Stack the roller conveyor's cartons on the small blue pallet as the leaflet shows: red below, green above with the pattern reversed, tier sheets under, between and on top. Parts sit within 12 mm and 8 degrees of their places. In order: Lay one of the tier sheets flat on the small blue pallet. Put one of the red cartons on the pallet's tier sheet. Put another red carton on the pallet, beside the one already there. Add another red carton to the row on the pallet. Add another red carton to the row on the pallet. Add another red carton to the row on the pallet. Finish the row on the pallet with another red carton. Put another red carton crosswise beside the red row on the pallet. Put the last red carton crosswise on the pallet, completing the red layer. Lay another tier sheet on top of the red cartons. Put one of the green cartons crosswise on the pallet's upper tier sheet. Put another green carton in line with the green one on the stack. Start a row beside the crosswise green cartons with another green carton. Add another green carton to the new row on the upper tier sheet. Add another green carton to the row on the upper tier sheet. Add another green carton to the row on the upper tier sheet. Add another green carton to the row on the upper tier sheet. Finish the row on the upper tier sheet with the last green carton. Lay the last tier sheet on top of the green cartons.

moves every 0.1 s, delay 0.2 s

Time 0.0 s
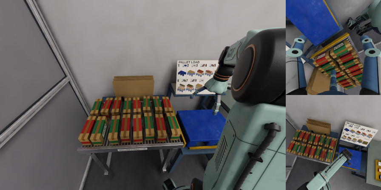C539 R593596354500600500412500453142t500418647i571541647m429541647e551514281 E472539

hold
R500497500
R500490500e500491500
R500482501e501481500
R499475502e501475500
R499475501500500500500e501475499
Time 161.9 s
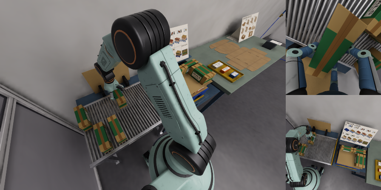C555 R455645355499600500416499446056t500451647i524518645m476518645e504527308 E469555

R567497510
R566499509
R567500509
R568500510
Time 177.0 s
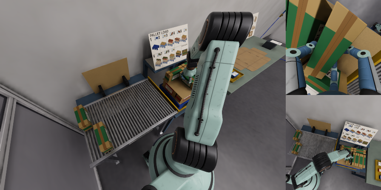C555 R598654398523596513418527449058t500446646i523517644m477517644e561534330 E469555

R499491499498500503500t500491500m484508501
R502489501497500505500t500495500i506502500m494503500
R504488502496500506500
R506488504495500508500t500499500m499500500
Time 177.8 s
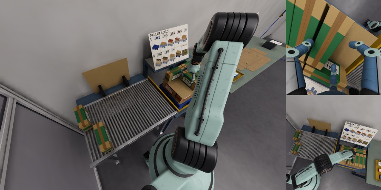C555 R599647399511599505415512448100t500434646i547527647m454527646e564535330 E469555

R457483471499500501500t500511501
R452488467499500501500t500508500
R449496466499500502500
R448503465
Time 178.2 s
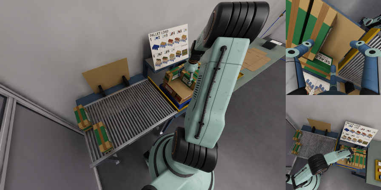C555 R590641393509600505415510448101t500437647i549528647m451528646e558527322 E469555

R447507464
R448508464499500502500
R448507464
R447507464498500502500
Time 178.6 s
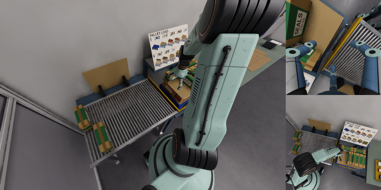C555 R565641376508600504415509448097t500443646i549529647m451528646e547518312 E469555

R447507465
R448507465
R448507464499501502500
R447506465
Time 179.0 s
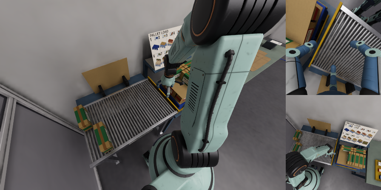C555 R545643363506600503415507448097t500443646i549529647m451528646e539514303 E469555

R446506465499500502500
R447507464
R447507464499500502500
R447506464
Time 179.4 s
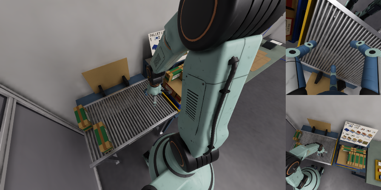C555 R519646345505600503415506448097t500443646i549529647m451528646e531512297 E469555

R447506464499500502500
R446507464498500502500
R446507464498500502500
R447507465
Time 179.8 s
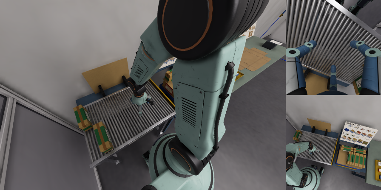C555 R496649330505600503415505448097t500443646i549529647m451528646e523512293 E469555

R447507464499500502500
R447507464499500503500
R446507464
R446506464498500502500
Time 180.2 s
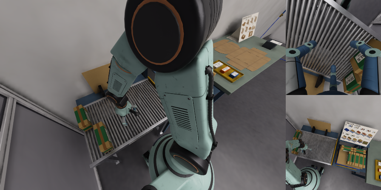C555 R474652314504600502414504448097t500443646i549529647m451528646e511515290 E469555

R446506464
R447507464
R450507466499501502500
R462505474
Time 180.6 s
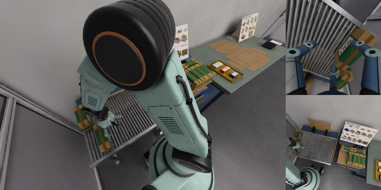C555 R451654299502600501414502448097t500443646i549529647m451528646e498521286 E469555

R476503484
R488501493
R495501498
hold
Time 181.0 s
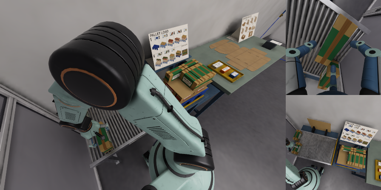C555 R435657288501600500414501449097t500443646i549529647m451528646e489526281 E469555

hold
R500507500
R501516500
R501521500
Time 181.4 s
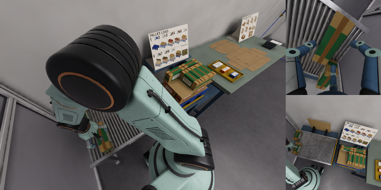C555 R433657287500600500414500449097t500443646i549529647m451528646e488527281 E469555

R500523500t500504500i495497500m506497500
R500521500t500510500i490494500m511494500
R500517500t500510500i490494500m511494500
R500510500t500508500i491494500m505497500
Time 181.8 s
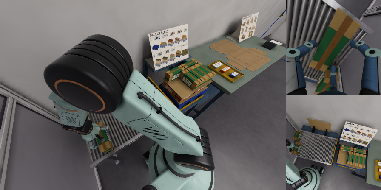C555 R434665287500600500414500449096t500444646i548528647m452528646e483531282 E469555

Rt500498500i496497500m504498500
Rt500503500i496497500m504497500
Rt500513499i486491497m515491497
Rt500522496i476485492m525486492
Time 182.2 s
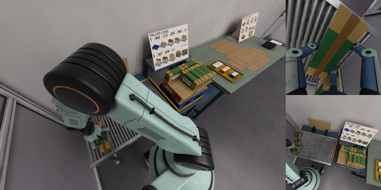C555 R434670287500600500414500449077t500451647i539523647m461523647e480534282 E469555

Rt500525494i474484490m525485490
Rt500529493i479483491m521483491
Rt500530492i486482494m513483494
Rt500528493i491482495m510481494
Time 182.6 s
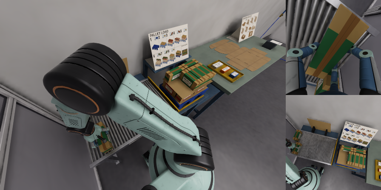C555 R434670287500600500414500449058t500453647i525520644m476520644e480534282 E469555

R500500500i492481494
R500499500i492480494m509480494
R500492500
R501482501i493480494m507479494
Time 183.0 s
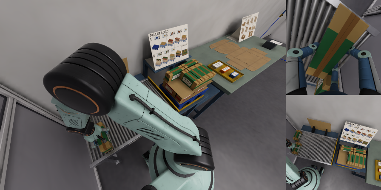C555 R433670287500600500414500449055t500453647i523519644m477519644e480534282 E469555

R503466502
R507454504i494481495m506479494
R516449511
R527453519i495480495m505479495
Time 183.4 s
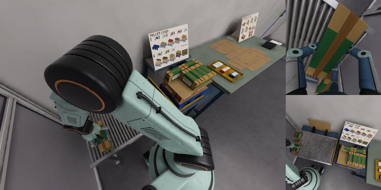C555 R434662288500600500414500449055t500452647i523518644m477518644e485529282 E469555

R540465527
R548478533i497480496m504479495
R552489536
R554496537i498480495m503479494
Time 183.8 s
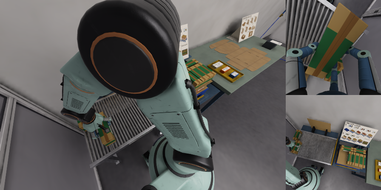C555 R445643295499600500414499449055t500451647i523518644m477517645e503517282 E469555

R553500536
R554500537
R554500537
R555500538
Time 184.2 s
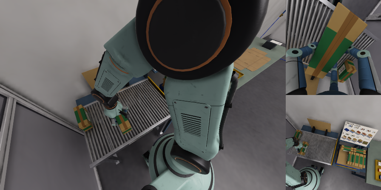C555 R468640311499600499414499449055t500450647i523517645m477517644e518511284 E469555

R555500537
R554500537
R555500537
R555500537501499498500
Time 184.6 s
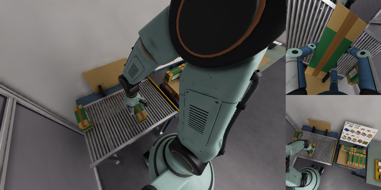C555 R488640324499600499414498449055t500450647i523516645m477516644e528509286 E469555

R555500537
R555500538
R554500538
R555500537
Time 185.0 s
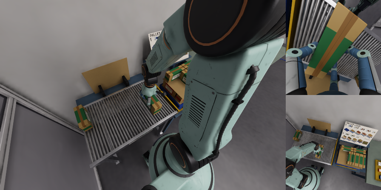C555 R515640342499600499414498448055t500450647i523516645m477516644e533510291 E469555

R556500537m502481495
R555501537502500498500
R555503537502500496500
R554505536503500494500
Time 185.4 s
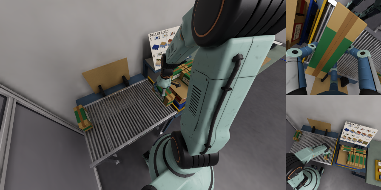C555 R538640357499600499414499448055t500450647i523516645m477516644e539513300 E469555

R554508536505500492500
R552510535507500490500
R550511533507500488500
R545511529507500488500
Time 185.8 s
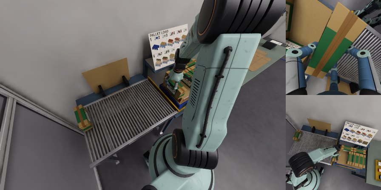C555 R562643373505600503415506448055t500450647i523516645m477516644e547518311 E469555

R534509523506500491500
R521505514504500494500
R510502507
hold
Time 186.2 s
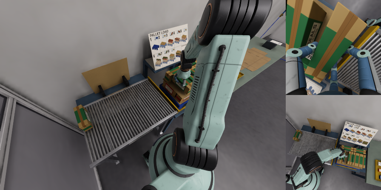C555 R581647385519597511417522449055t500450647i523516645m477516644e552524319 E469555

hold
R500499500
R500500501
R501503503
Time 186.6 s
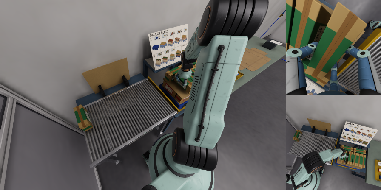C555 R583648387522597513417526450055t500450647i523516645m477516644e553525321 E469555

R501507505500500499500
R502509507t500531492i499481496m502481496
R502509507500500499500
R502509505500500499500
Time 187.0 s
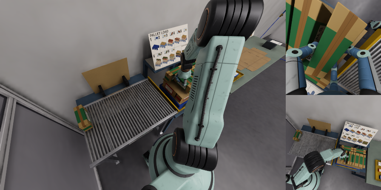C555 R584650389523597513418526450055t500450647i523516645m477516644e553526322 E469555

R501506502
R500503501
hold
Rt500531493i483488491m517487491
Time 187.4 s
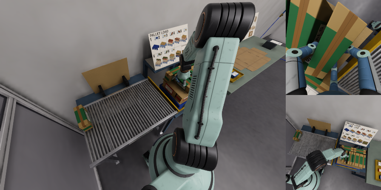C555 R585653390523596513418527450055t500450647i524516645m477516645e554529326 E469555

hold
R500501500t500523496i488490494m512490494
Rt500507499i499495499m502495499
R500502499t500497500i505499502m496499501
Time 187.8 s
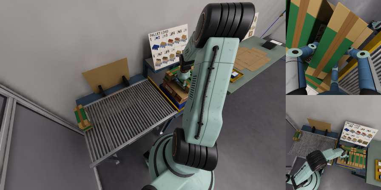C555 R585654391524596513418527450052t500452647i519518643m481518643e554529326 E469555

R500501500t500496500i507500501m494500501
R500500500t500495500i508501501m492501501
R500498500t500489500i525510502m474510502
R500496500t500488500
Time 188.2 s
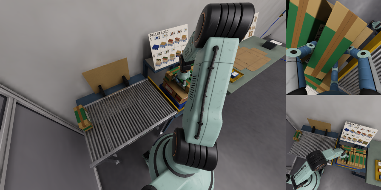C555 R585654391524596513418527450059t500446647i524518644m477518644e554529326 E469555

R499494499499500501500t500490499i516507501m483507501
R499492499498500502500
R502489501497500504500
R504488502496500507500
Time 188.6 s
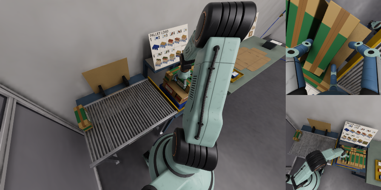C555 R584652390523597512418525449098t500434646i545527646m454527646e554528325 E469555

R506488504495500508500t500501500
R506488504495500508500t500498500i503501500m497501500
R496489500497500506500
R483489494t500503500
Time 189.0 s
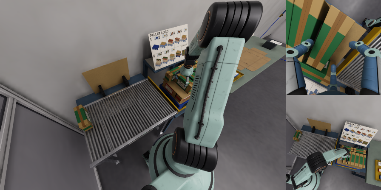C555 R586647391513599506416514448099t500435646i546527646m454527646e556528324 E469555

R464485487500499501500t500508501
R450482482t500511501
R442491479499500501500
R440503478
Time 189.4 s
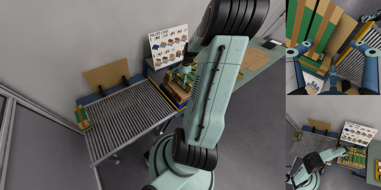C555 R575641388509600505415510448100t500438646i549528646m451528646e554525321 E469555

R439509479499499502500t500501500
R438509478
R438508477
R437507477499500502500
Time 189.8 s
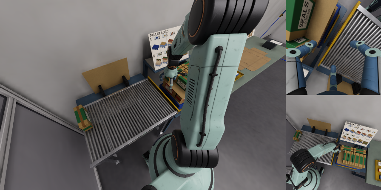C555 R549642378508600504416509447097t500443647i549528646m451528646e543519313 E469555

R437507477
R438506477499499502500
R437506477499499502500
R437506477
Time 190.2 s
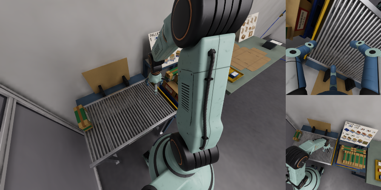C555 R522645368507600503416508447097t500443647i549528646m451528646e532518309 E469555

R437506477499500502500
R436506477
R437506478499499502500
R437506478499499502500
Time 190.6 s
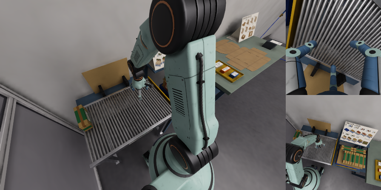C555 R495647359506600503416506446097t500443647i549528646m451528646e522519307 E469555

R438506478499500502500
R437506477499500502500
R437506477
R437506478499499502500
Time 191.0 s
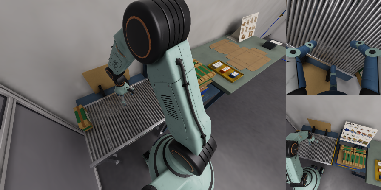C555 R468649349505600502416505446097t500443647i549528646m451528646e509523305 E469555

R438506478
R437506477499500502500
R437506478
R438507478500499502500
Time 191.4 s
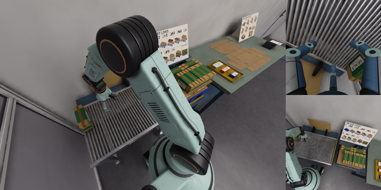C555 R440652339504600501417503445097t500443647i549528646m451528646e495530303 E469555

R438507477500499502500
R437506477499500502500
R438506478499500502500
R442506480
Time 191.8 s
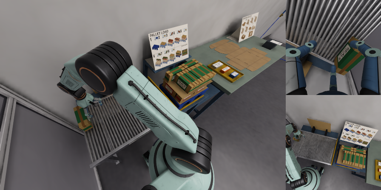C555 R413654329502600501417502444097t500443647i549528646m451528646e480542300 E469555

R456505484500500502500
R472503490
R486501496
R496501499
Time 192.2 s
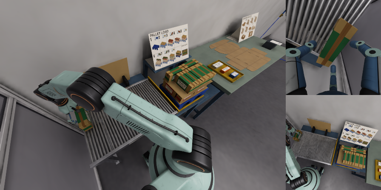C555 R392656321501600500417501444097t500443647i549528646m451528646e468558296 E469555

hold
hold
R499508500
R499516501
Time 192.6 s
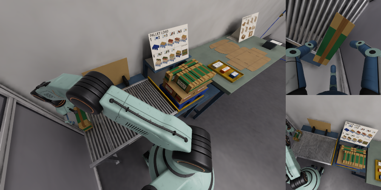C555 R389657321500600500417500444097t500443647i549528646m451528646e466561295 E469555

R499522501500499500500
R500523500t500506500i494497500m506497500
R500521500t500512500i489494500m511494500
R500518500i489494500m511494500
